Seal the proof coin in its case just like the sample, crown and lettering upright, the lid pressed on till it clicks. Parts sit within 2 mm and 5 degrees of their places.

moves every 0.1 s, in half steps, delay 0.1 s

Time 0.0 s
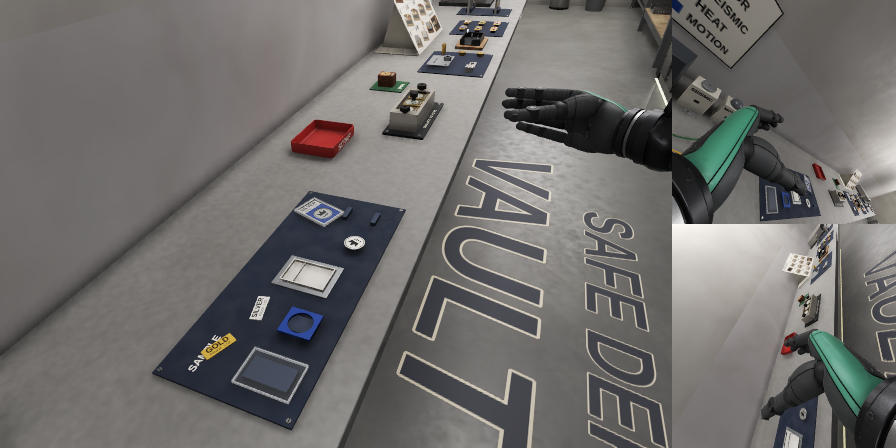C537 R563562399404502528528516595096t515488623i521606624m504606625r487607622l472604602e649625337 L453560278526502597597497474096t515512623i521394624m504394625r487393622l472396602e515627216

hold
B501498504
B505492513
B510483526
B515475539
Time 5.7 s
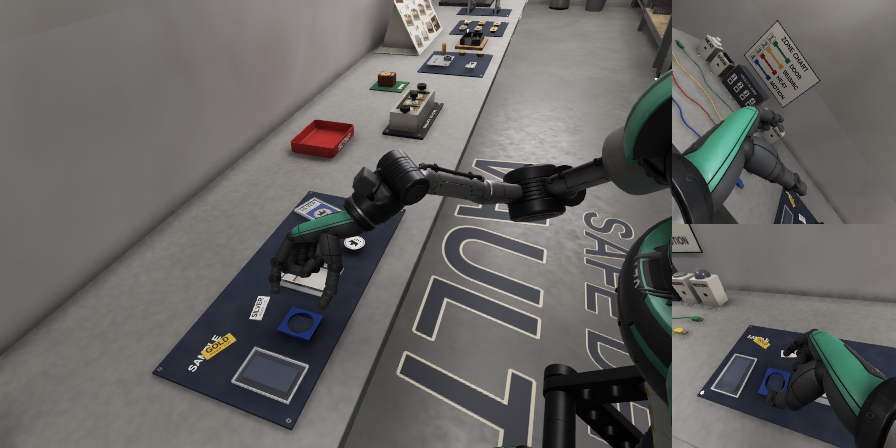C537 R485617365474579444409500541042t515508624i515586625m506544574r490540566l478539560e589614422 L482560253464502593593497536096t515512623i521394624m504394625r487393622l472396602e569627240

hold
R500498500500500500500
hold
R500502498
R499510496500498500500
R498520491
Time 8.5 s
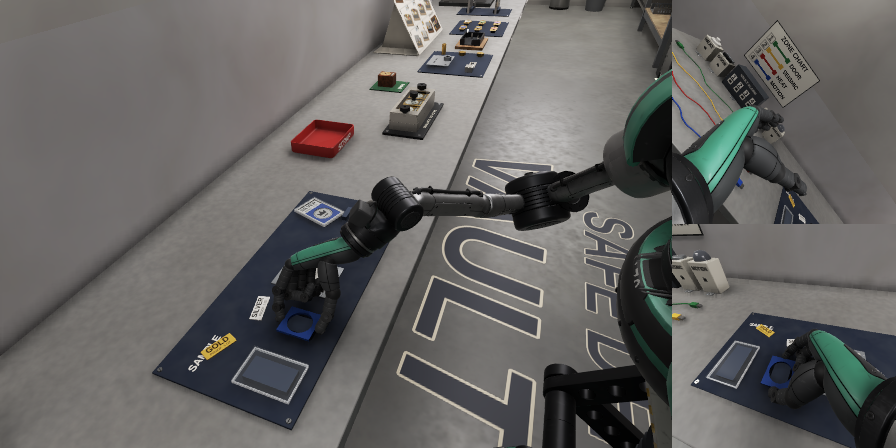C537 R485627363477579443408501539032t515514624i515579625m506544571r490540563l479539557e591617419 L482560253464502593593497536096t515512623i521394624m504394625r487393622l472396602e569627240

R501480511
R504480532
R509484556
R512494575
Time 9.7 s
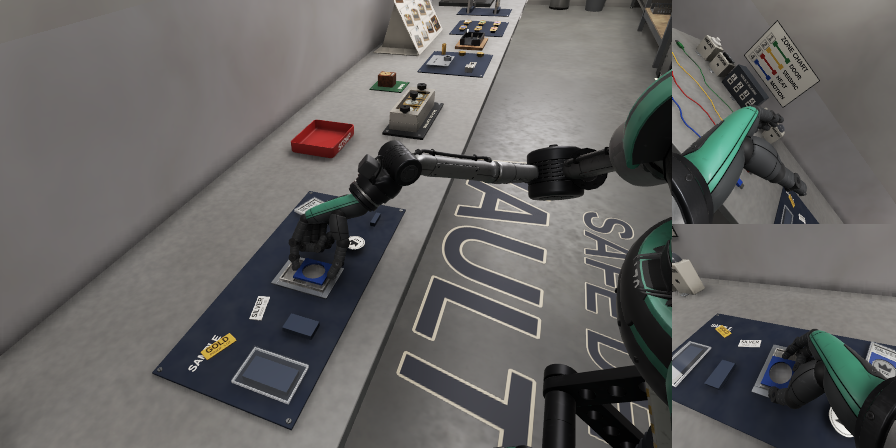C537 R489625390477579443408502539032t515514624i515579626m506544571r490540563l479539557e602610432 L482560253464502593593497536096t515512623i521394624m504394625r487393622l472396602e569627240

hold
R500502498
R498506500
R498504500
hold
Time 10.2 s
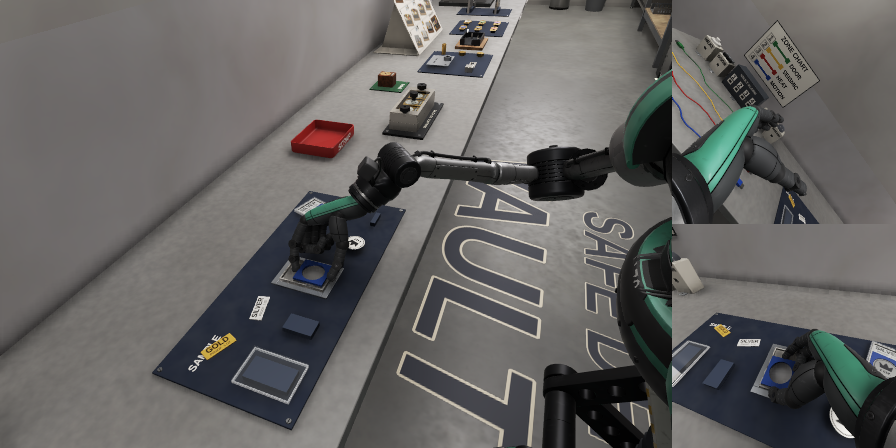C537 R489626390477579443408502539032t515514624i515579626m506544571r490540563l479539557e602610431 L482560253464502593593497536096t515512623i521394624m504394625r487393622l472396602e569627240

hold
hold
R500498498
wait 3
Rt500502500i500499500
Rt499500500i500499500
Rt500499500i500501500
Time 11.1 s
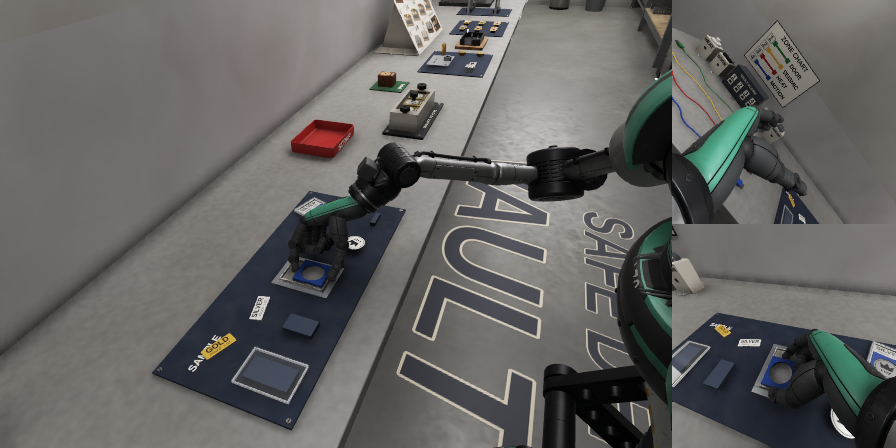C537 R489626389477579443408502539033t515514624i515579626m506544571r490540563l479539557e602611431 L482560253464502593593497536096t515512623i521394624m504394625r487393622l472396602e569627240

Rt500498500i500502500
Rt500497500i500503500
Ri500503500
Rm500500502r500500501l500500501
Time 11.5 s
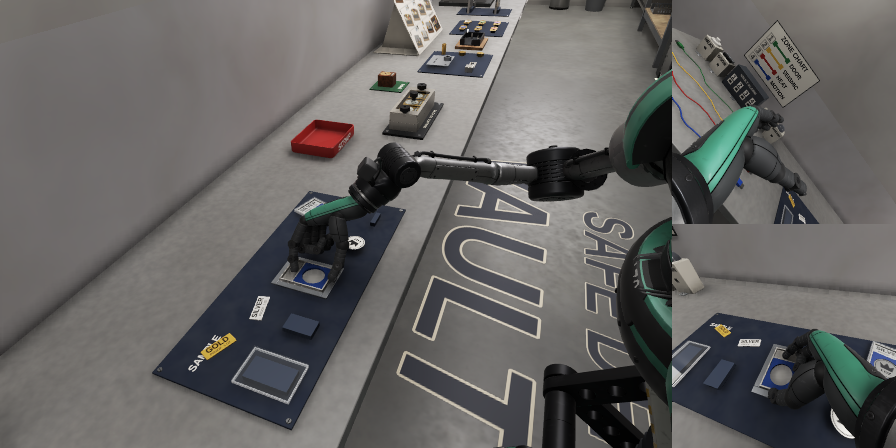C537 R489626389477579443408502539037t515511624i515582626m506544571r490540563l479539557e602611431 L482560253464502593593497536096t515512623i521394624m504394625r487393622l472396602e569627240

Rr500500502l500500502
R500494500m500500503
R500486500r500500502
R500478500
R500476500
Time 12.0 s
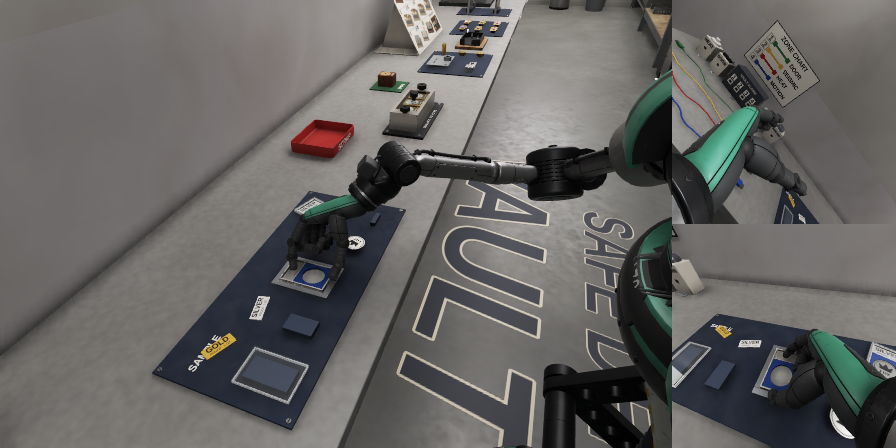C537 R489624389477579443408502539038t515510624i515583626m506544574r490540566l478539559e601610432 L482560253464502593593497536096t515512623i521394624m504394625r487393622l472396602e569627240

R500480500
hold
hold
hold
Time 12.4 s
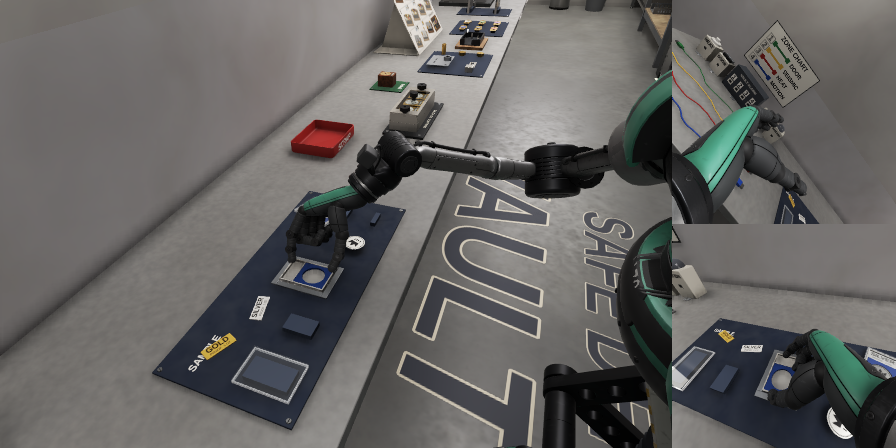C537 R489621389477579443408502539038t515510624i515583626m506544574r490540566l478539559e601609432 L482560253464502593593497536096t515512623i521394624m504394625r487393622l472396602e569627240

Ri500501500
Rt500495501i500507501
Rt500487501i500515500
Rt500481499i500519498
Rt500483498i500515497
hold
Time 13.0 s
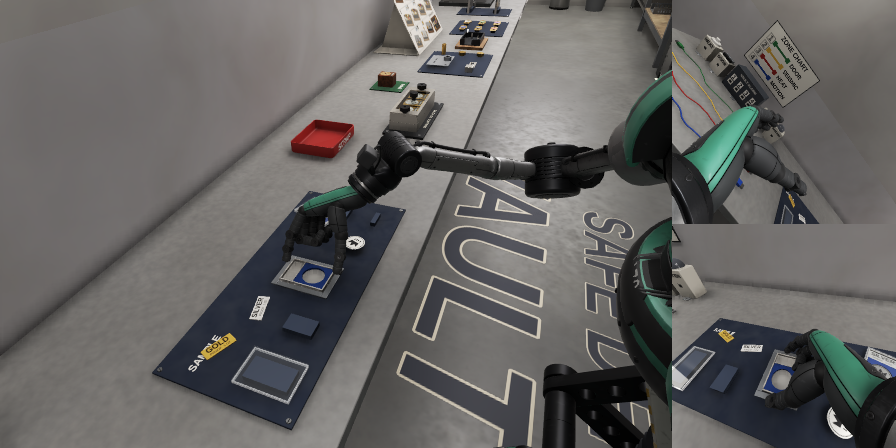C537 R489621389477579443408502539061t515495625i515600625m506544574r490540566l478539559e601609432 L482560253464502593593497536096t515512623i521394624m504394625r487393622l472396602e569627240

hold
hold
hold
R510492511506494499500t500501501i500495502
R518488521515486499500t500506501i500486502
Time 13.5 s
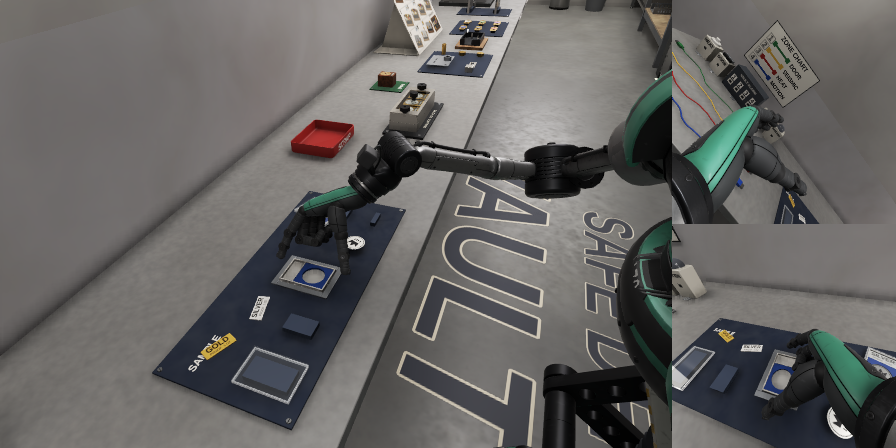C537 R489621389478579443408502539071t514488623i515605623m506544574r490540566l478539559e601609433 L482560253464502593593497536096t515512623i521394624m504394625r487393622l472396602e569627240

R523488524523480497500t500512502i500482497
R525494525528478497500t500514501
R523498524528478497500i500491488
R521498522527476498500t501505499i501490485
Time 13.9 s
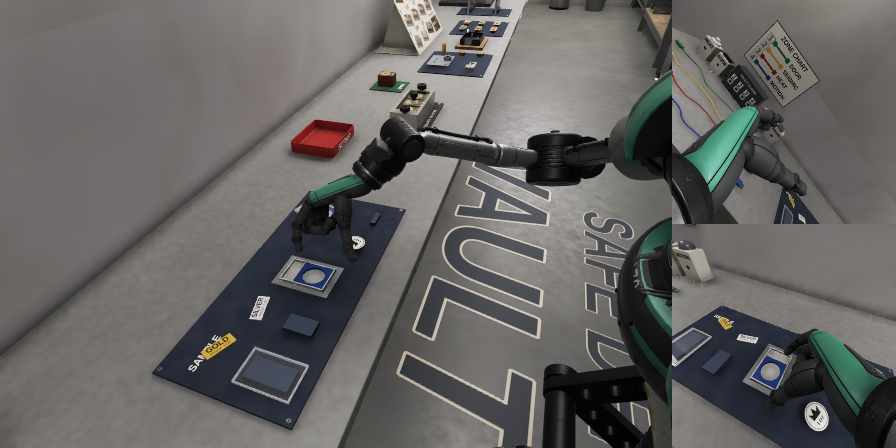C537 R495620395487589456403498525049t514501626i515586621m506544574r490540566l478539559e602603437 L482560253464502593593497536096t515512623i521394624m504394625r487393622l472396602e569627240

R522500520528476497500t500501497
R519500521528478497500t501505493i501497494
R520502519528478497500t501511485i501499499
R522504520528476497500t501511484i500499500
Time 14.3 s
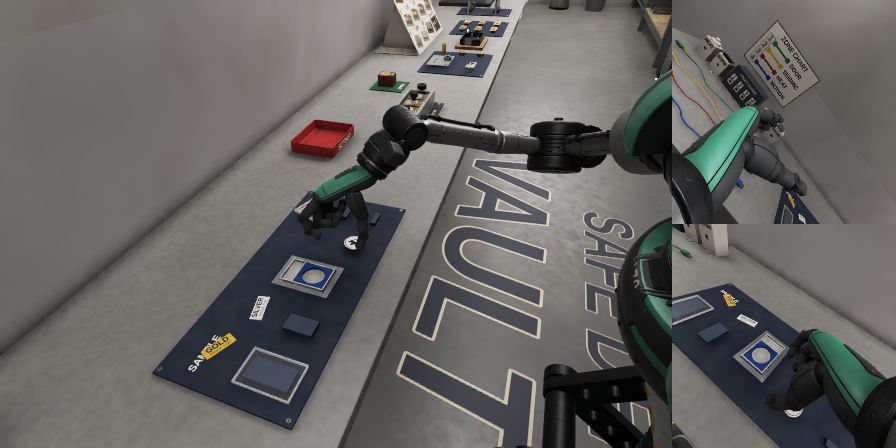C537 R499620401495596474400496507039t516507621i516577608m506544574r490540566l478539559e603599440 L482560253464502593593497536096t515512623i521394624m504394625r487393622l472396602e569627240

R523506522528476497500t500509492i500497499
R523508522527478498500t500506503i501491497m500500498r500501498l501500499
R521512522523480497500t500501498i500501500m500500501r500501500l501500501
R518516517517484498500t499502497i500498500m500499500r500500499l501500500
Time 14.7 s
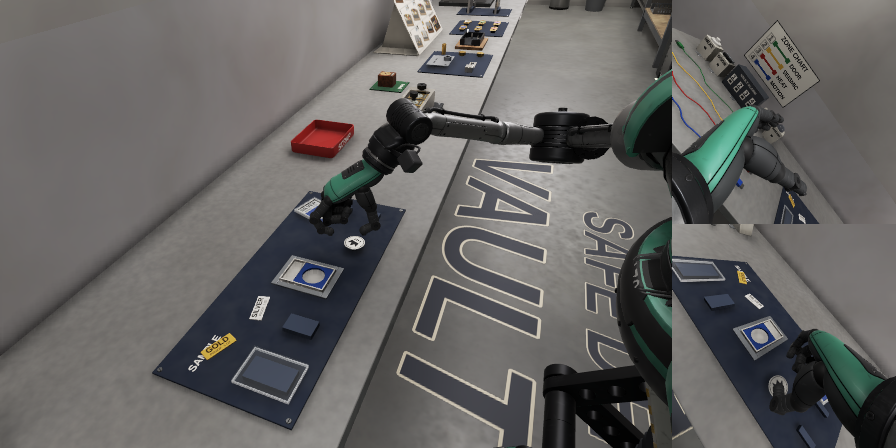C537 R505622406500600493401499489024t516518612i517572606m506544573r490540565l479539559e606596442 L482560253464502593593497536096t515512623i521394624m504394625r487393622l472396602e569627240

R512512511511492499500t500499494i499505501m500500501r500500501l500500501
R503504503
hold
hold
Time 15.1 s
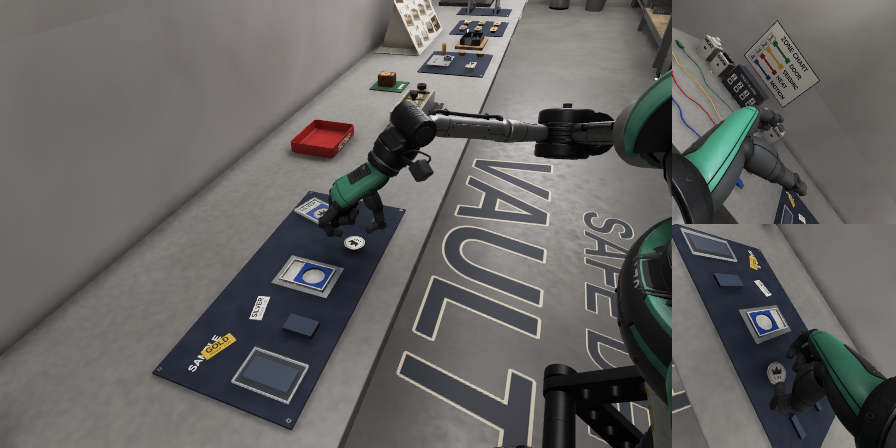C537 R507624408501600500401501483027t516518607i516576607m506544574r490541566l479539560e607595443 L482560253464502593593497536096t515512623i521394624m504394625r487393622l472396602e569627240

R500512502500502500500
R500524502498504500500
R500526502
R502522500
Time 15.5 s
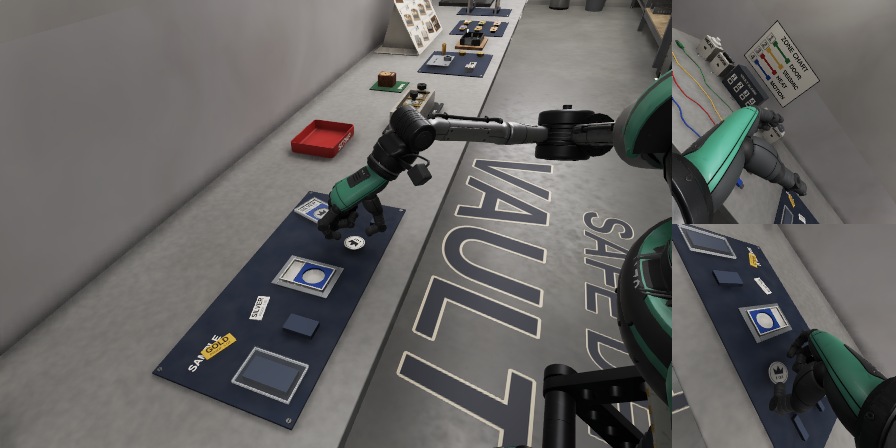C537 R507627408501600499401501485027t516518606i516576607m506544574r490541566l479539560e608596442 L482560253464502593593497536096t515512623i521394624m504394625r487393622l472396602e569627240

Re506496501
R500502500
hold
hold
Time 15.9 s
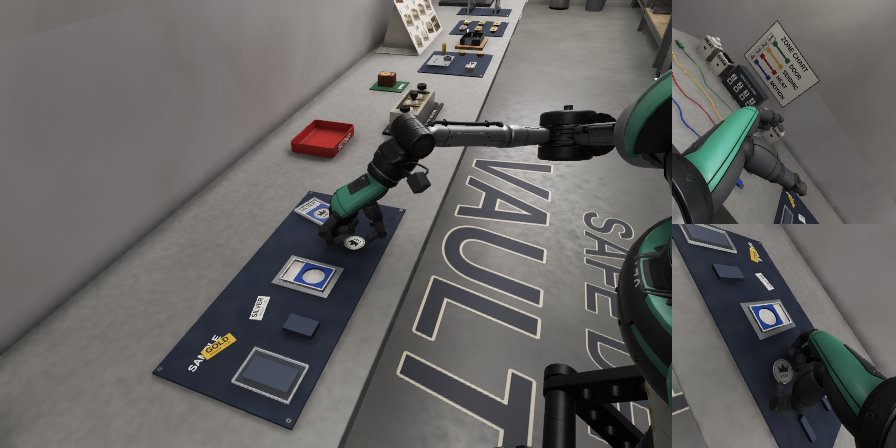C537 R507629408501600499401501485027t516518606i516576607m506544574r490541566l479539560e608596442 L482560253464502593593497536096t515512623i521394624m504394625r487393622l472396602e569627240

R500502500
hold
hold
hold
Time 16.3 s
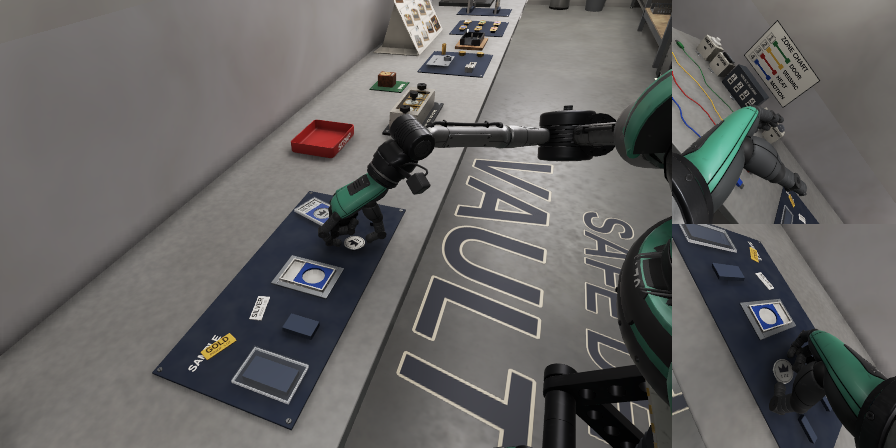C537 R507630408501600499401501485027t516518606i516576607m506544574r490541566l479539560e608596442 L482560253464502593593497536096t515512623i521394624m504394625r487393622l472396602e569627240

Rt500505500i500495501
Ri501490501
Ri500495500
Ri501495500
Rt500498500i500499499
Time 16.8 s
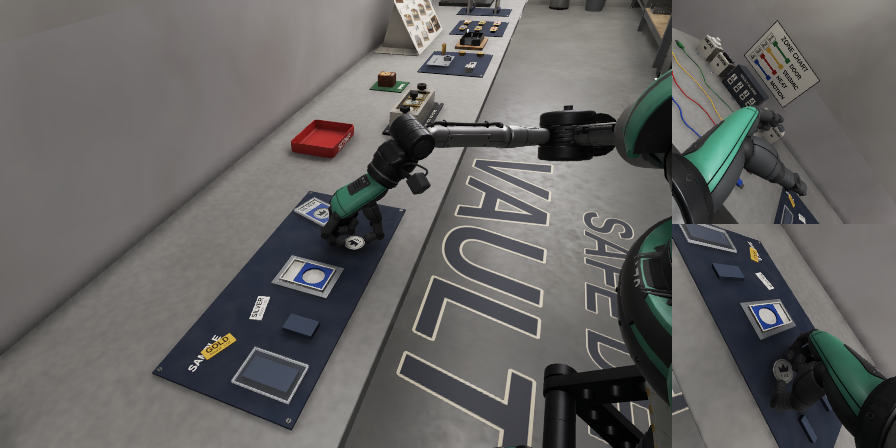C537 R507630408501600499401501485020t516521607i517569608m506544574r490541566l479539560e608596442 L482560253464502593593497536096t515512623i521394624m504394625r487393622l472396602e569627240

Rt500501499i501496499m500500498r500500498l500500498
Rm500500497r500500497l501500497
Rt501504499i501495499m500500497
Rt500503499m500500497r500500497l501501497
Rt500501499i500496499m500500497r500500497
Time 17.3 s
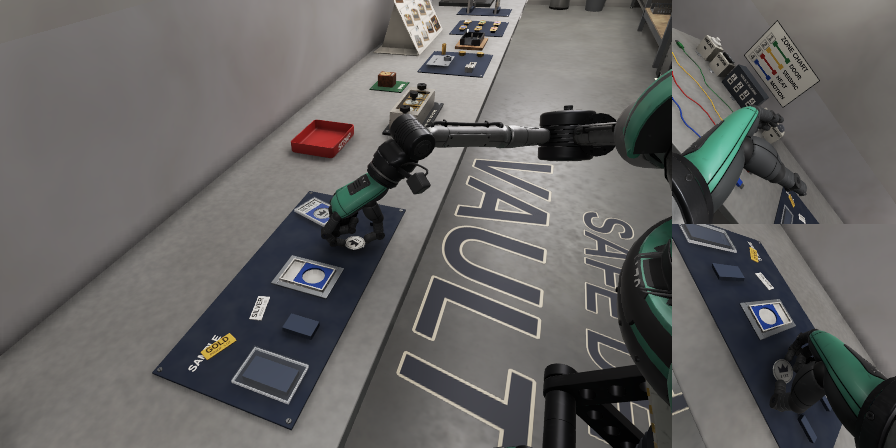C537 R507630408501600499401501485020t517521607i517569608m506544571r490540563l479540557e608596442 L482560253464502593593497536096t515512623i521394624m504394625r487393622l472396602e569627240

Rm500500497
R500496500502502500500r500501498l500500499
R499486498502506500500
R492480490500514500500
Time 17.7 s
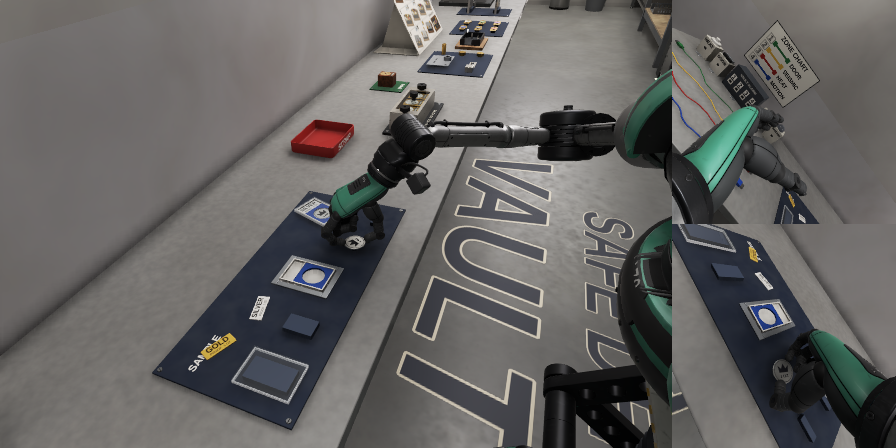C537 R507628408501600500401501487020t517521607i517569608m506544568r490541560l479540555e608596442 L482560253464502593593497536096t515512623i521394624m504394625r487393622l472396602e569627240

R482484481498524500500
R479490476500532500500
R479494476500536502500
R481496479500536502500
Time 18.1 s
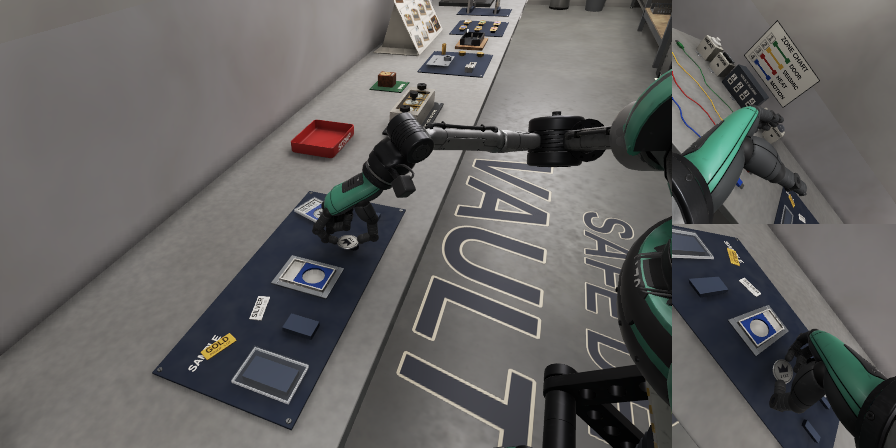C537 R502626404501600499400501509020t517521607i517569608m506544568r490541560l479540555e601599439 L482560253464502593593497536096t515512623i521394624m504394625r487393622l472396602e569627240

R484496482500534500500
R484498482500534500500
R484498482502534500500
R486500482502534500500
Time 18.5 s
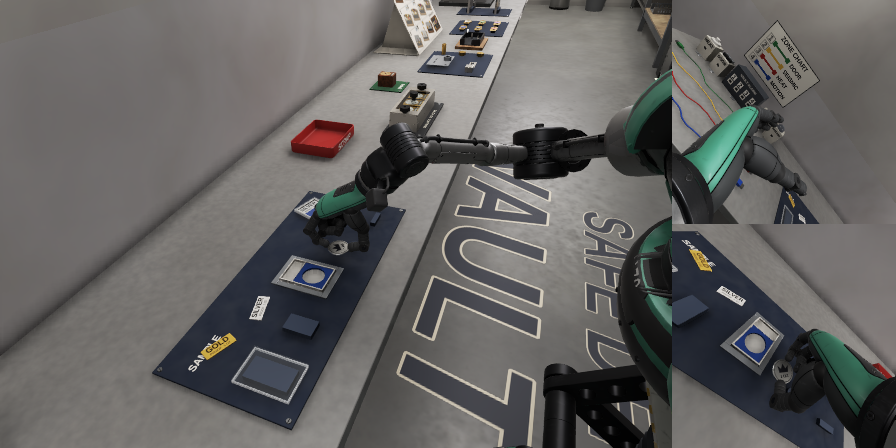C537 R499626400500600499406500535020t517521607i517569608m506544568r490541560l479540555e592602434 L482560253464502593593497536096t515512623i521394624m504394625r487393622l472396602e569627240

R486500482500536500500
R483500484500536500500
R484500482500534500500e456502471
R484502482500534500500
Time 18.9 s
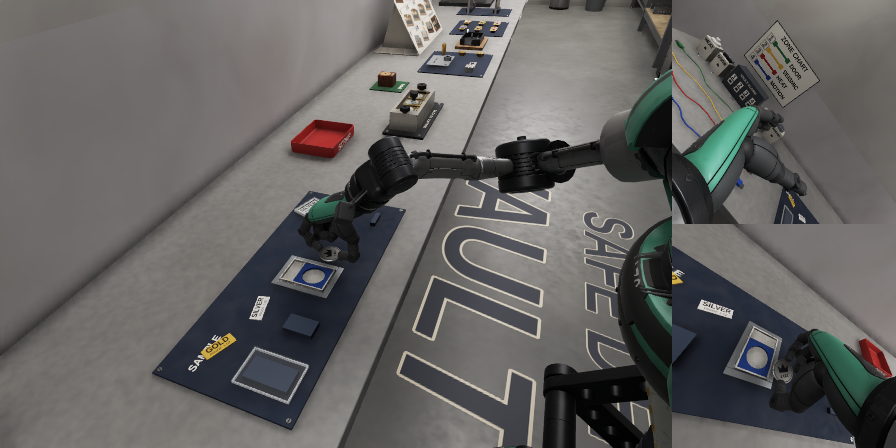C537 R495626396500600499419500559020t517521607i517569608m506544568r490541560l479540555e583604428 L482560253464502593593497536096t515512623i521394624m504394625r487393622l472396602e569627240

R482502481500534500500
R482502479500534500500
R481504477500536500500
R481508479500532500500
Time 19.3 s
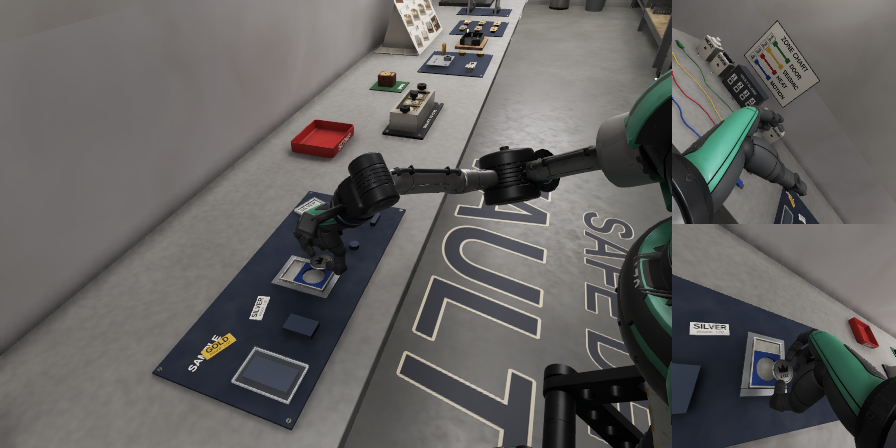C537 R491627392500600499437500578020t517521607i517569608m506544568r490541560l479540555e574605419 L482560253464502593593497536096t515512623i521394624m504394625r487393622l472396602e569627240

R485514484500524498500
R492512490502514500500
R497506495
R500500500500500500500
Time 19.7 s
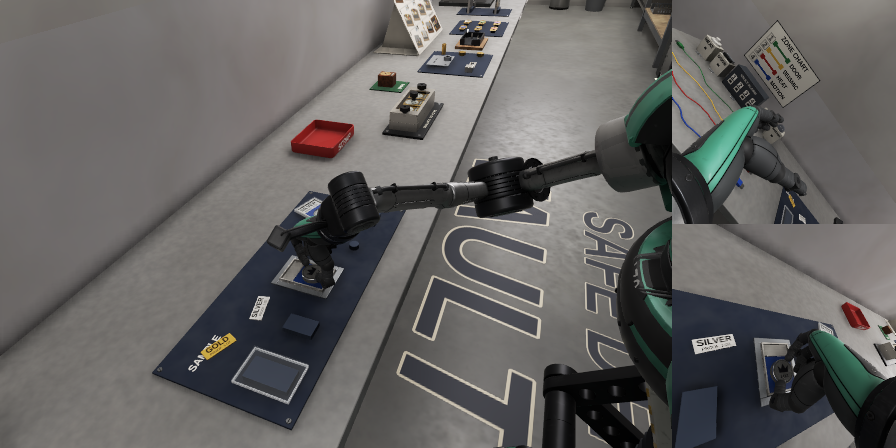C537 R489629389500600500447500585020t517521607i517569608m506544568r490541560l479540555e570605414 L482560253464502593593497536096t515512623i521394624m504394625r487393622l472396602e569627240

hold
hold
R500504500500498500500
R500506500500496500500
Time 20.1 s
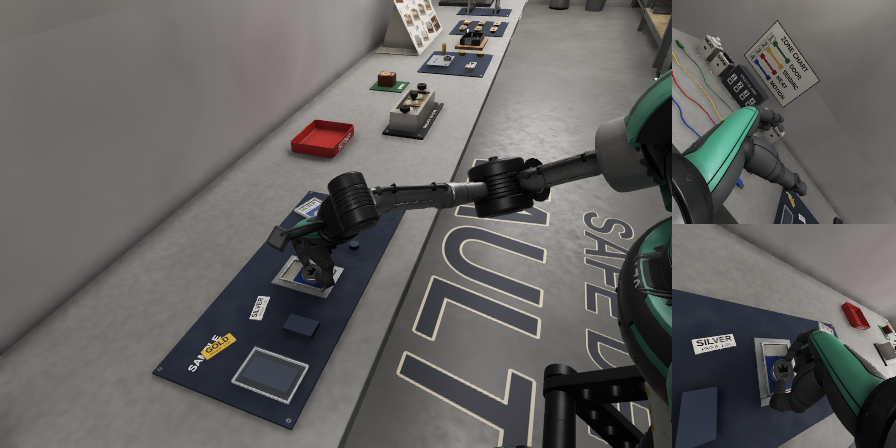C537 R489629389500600500447500585020t517521607i517569608m506544568r490541560l479540555e571605414 L482560253464502593593497536096t515512623i521394624m504394625r487393622l472396602e569627240

R502504500
hold
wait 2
Rt499501500i500498499
Rt499500500i500499500
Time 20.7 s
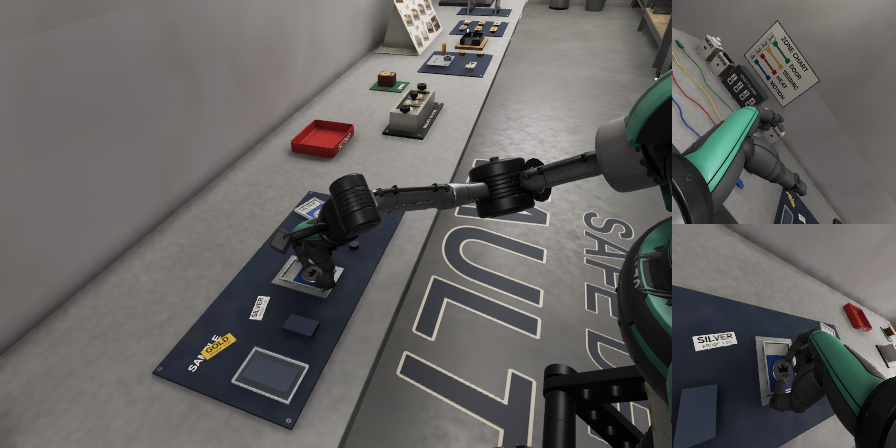C537 R489630389500600500446500584020t517521607i517569608m506544568r490541560l479540555e571606414 L482560253464502593593497536096t515512623i521394624m504394625r487393622l472396602e569627240

Rt500499500i500501500
Rt500498500i500502500
Rt500497500i499504500
Ri499506500m500500503r500500502l500500502
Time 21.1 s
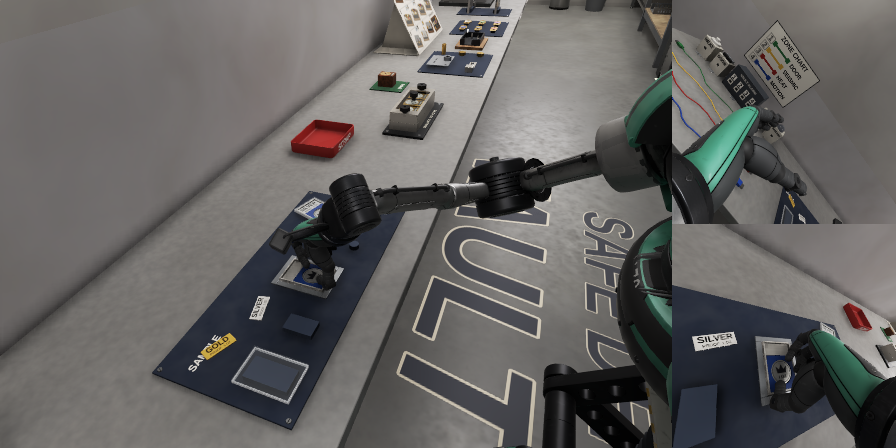C537 R489630389500600500446500584022t517520607i517570608m506544568r490541560l479540555e571606414 L482560253464502593593497536096t515512623i521394624m504394625r487393622l472396602e569627240

Rt500499500m500500505r500500503
Rm500500505
R500494500t500501500r500500502l500500502
R500484500m500500502r500500502
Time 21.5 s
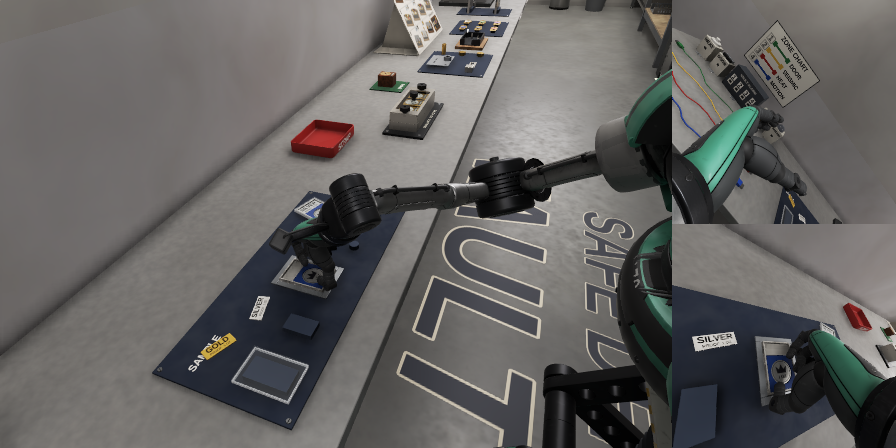C537 R489630389500600500446500584026t517518607i516575608m506544573r490541563l478540557e571606414 L482560253464502593593497536096t515512623i521394624m504394625r487393622l472396602e569627240

R500482498l500500502
R500490498r500500502
R500496500
Rr500499501l500499501
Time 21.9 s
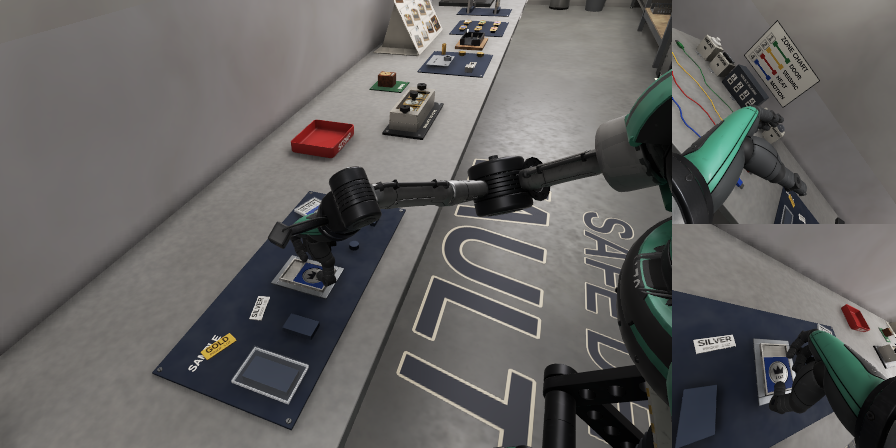C537 R489627389500600500446500584026t516519607i516575608m506544574r490541565l478540559e570605414 L482560253464502593593497536096t515512623i521394624m504394625r487393622l472396602e569627240

Rr500499501
R495496497500494500500t501505500i501494500l501499501
R484490488500486500500
R476488480500478500500t500504500
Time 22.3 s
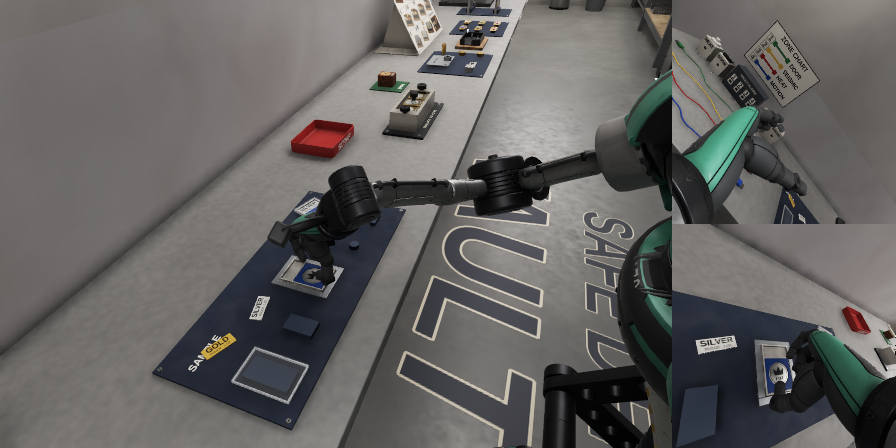C537 R487626388500600500442500581020t517522607i517571608m506544574r490540566l479539560e569604414 L482560253464502593593497536096t515512623i521394624m504394625r487393622l472396602e569627240

R471492476500470500500i500497500e489484503
R470496478500464500500
R472498479500464500500t500502500
R474498479500464500500t500501499i500497499l500500499
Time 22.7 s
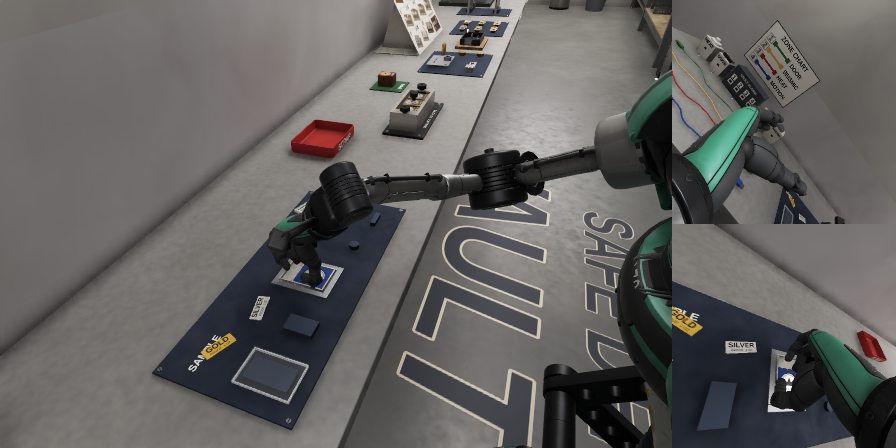C537 R481625383501600500423501564017t517524607i517568608m506544574r490540566l479539560e567601415 L482560253464502593593497536096t515512623i521394624m504394625r487393622l472396602e569627240

R474498479500464502500i500500499l500500499
R476500480500464500500t500501500l500501500
R474500479500464500500i500501500l500500501
R472502479500464500500
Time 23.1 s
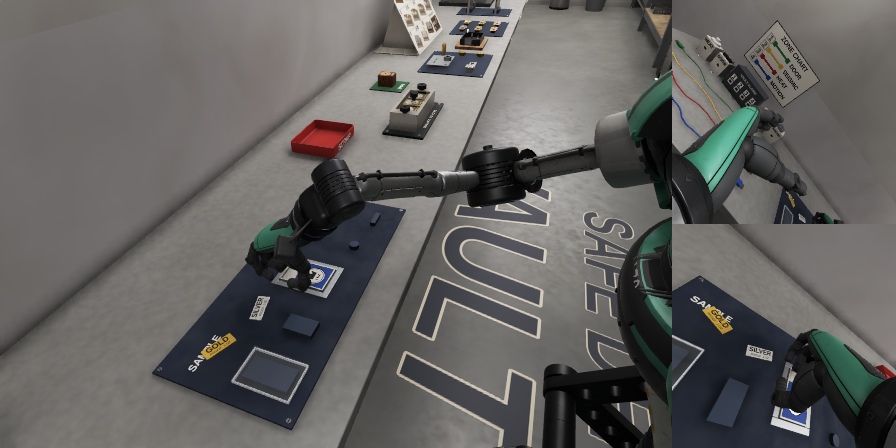C537 R475625379501600500409501541015t517525607i517568607m506544574r490540566l479539560e566600414 L482560253464502593593497536096t515512623i521394624m504394625r487393622l472396602e569627240

R470502478500466502500
R470504478498468501500
R474508479498474500500
R481508485500482500500
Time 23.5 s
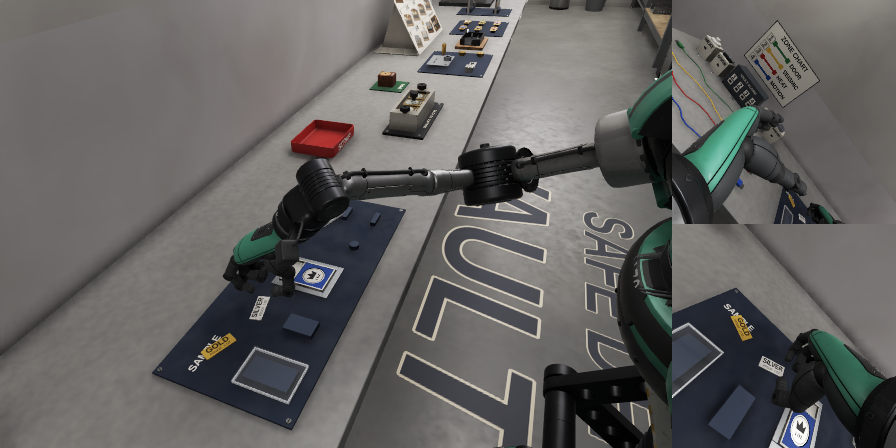C537 R469626374501600500402501518015t517526607i517568608m506544574r490540566l479539560e564598412 L482560253464502593593497536096t515512623i521394624m504394625r487393622l472396602e569627240

hold
R499498498
hold
hold
R502512500
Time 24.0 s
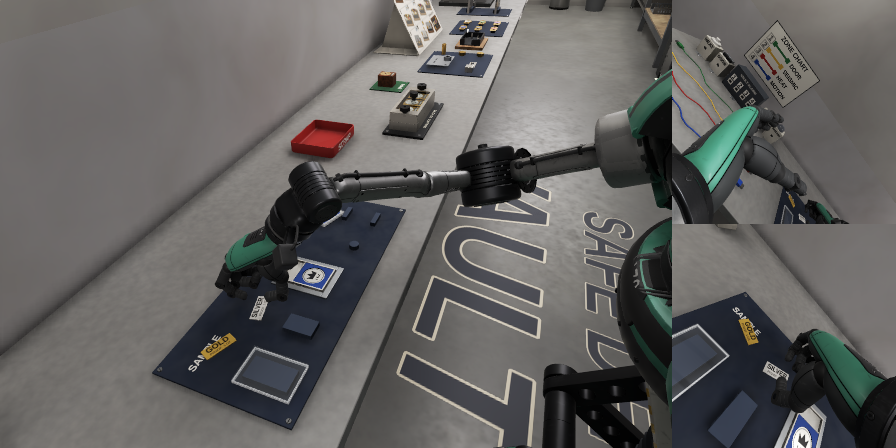C537 R468627373501600500401501515015t517526607i517568608m506544574r490540566l479539560e563598412 L482560253464502593593497536096t515512623i521394624m504394625r487393622l472396602e569627240

R502524499
R502526499
R502522500
hold
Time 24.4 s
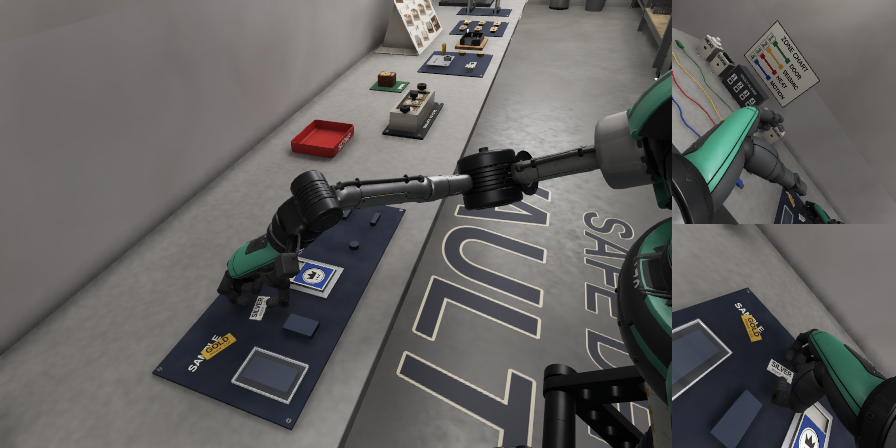C537 R468631373501600500401501515015t517526607i517568608m506544574r490540566l479539560e565600412 L482560253464502593593497536096t515512623i521394624m504394625r487393622l472396602e569627240

R500502500
hold
hold
Rt501505500i500495501
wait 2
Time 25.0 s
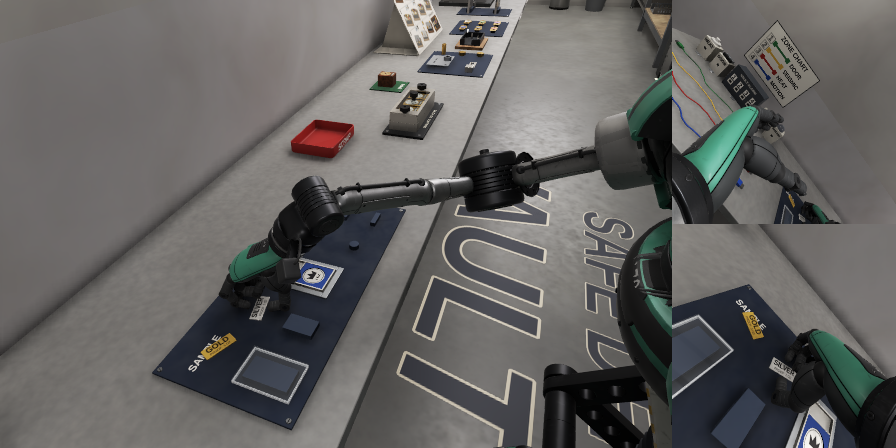C537 R468632373501600500401501515012t517528607i517566608m506544574r490540566l479539560e565600412 L482560253464502593593497536096t515512623i521394624m504394625r487393622l472396602e569627240

R500502500i500495500
Ri501495500
Rt500501500
Rt500498500i500499500l500500499
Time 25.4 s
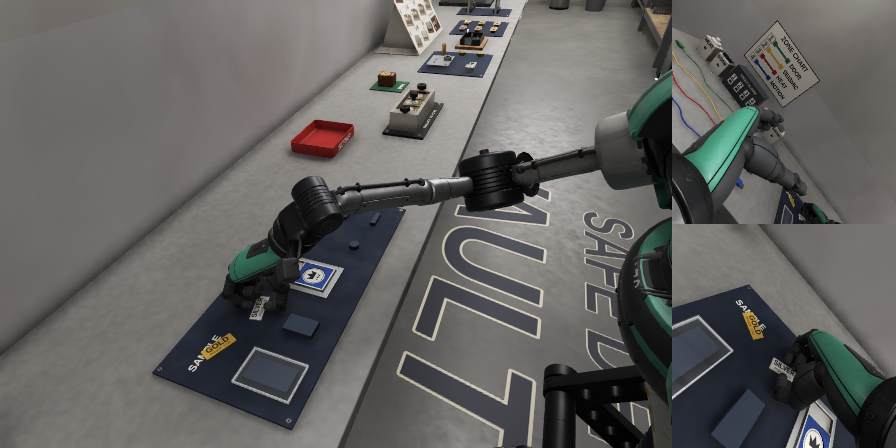C537 R468632373501600500401501515007t518531607i518561608m506544574r490540566l479539560e565600412 L482560253464502593593497536096t515512623i521394624m504394625r487393622l472396602e569627240

Rt500502498i500498498m500500499r500500499l500500498
Rt500503498i500497498m500500497r500500497l501500497
Rt500504498i500496498
Rm500500497r500500497l501500497
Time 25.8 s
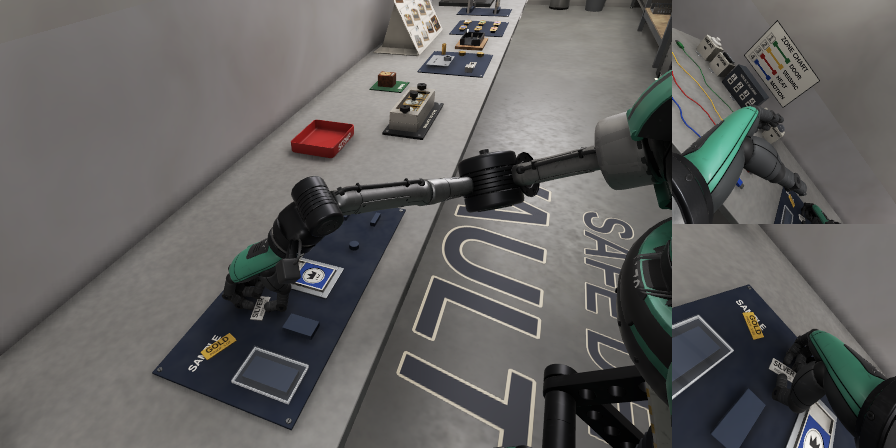C537 R468632373501600500401501515006t518531606i518561607m506544572r490540564l479539558e565600412 L482560253464502593593497536096t515512623i521394624m504394625r487393622l472396602e569627240

Ri501495499m500500497r500500497
Rm500500497l500500498
Rm500500497r500500497l500500498
hold
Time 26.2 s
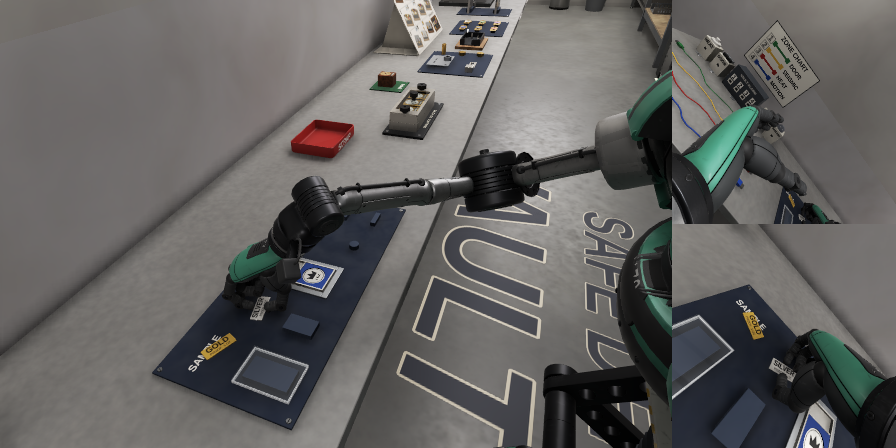C537 R468632373501600500401501515006t518531607i518561608m506544568r491540561l479539555e565600412 L482560253464502593593497536096t515512623i521394624m504394625r487393622l472396602e569627240

R500496500m500500497r500501498l500501498
R501484502
R507474512500504500500e501488513
R518472529500512500500m500501499r499501499l500501499e510490525
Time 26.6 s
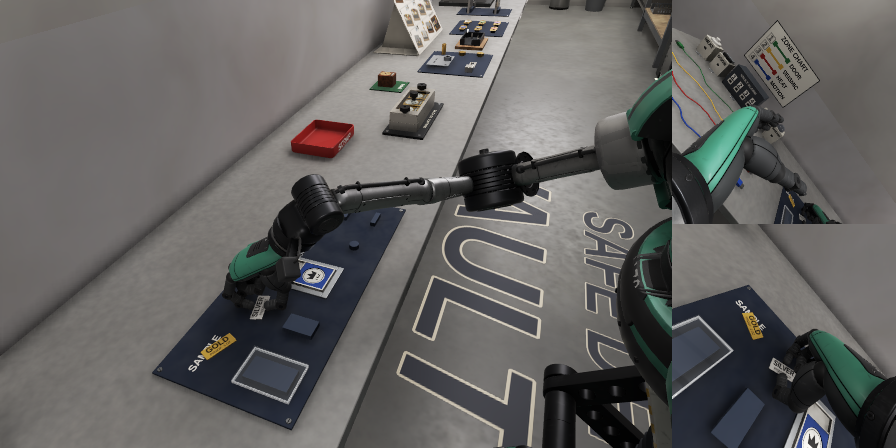C537 R468630373501600500401501515006t518531607i518561609m506544565r491541559l479540553e565599413 L482560253464502593593497536096t515512623i521394624m504394625r487393622l472396602e569627240

R529478548500518500500
R536488562500524500500
R538496565500526500500i501495497r500501499
R535504558500522498500
